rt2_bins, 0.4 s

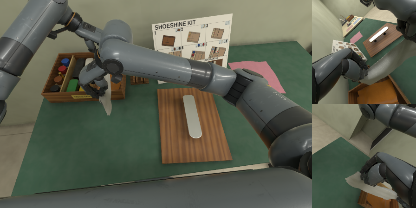R 435 158 241, 0 -1 -100, 4 100 -1, 0, tips 17 44 121, 24 56 125, 6 53 123, -14 42 56. L 617 160 246, 1 1 -100, 3 100 1, 0, tips 18 -43 122, 24 -56 124, 6 -53 124, -14 -43 57. Base. Head -6 58. Camera 114 -7 660, 52 -5 -85, -10 -100 0

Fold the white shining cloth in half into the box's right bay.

0 128 128 128 128 128 128 255 128 128 128 128 128 128 128 128 128 128 128 128 128 128 128 128 128 128 255 128 128 128 128 128 128 128 128 128 128 128 128 207 128 130 128 128
